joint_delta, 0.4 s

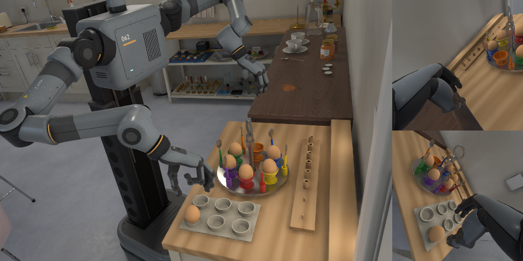R joints 3 68 -14 120 64 -53 -16, 533 -317 119, 15 -14 -98, 70 71 0, 58, tips 17 10 124, 27 84 125, 6 84 125, -13 40 66. L joints 65 92 -73 131 -126 56 -110, 460 198 162, 0 -1 -100, -100 0 0, 23, tips 17 -27 123, 25 -66 125, 6 -66 124, -13 -41 67. Torso joints 681. Base. Camera 971 -782 655, -56 66 -50, 81 57 -14

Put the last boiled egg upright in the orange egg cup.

R460497501499486530485501t500500500i500500500m500500500r500500500 L500499500499500501500501t500500500i500500500m500500500r500500499 B500500500
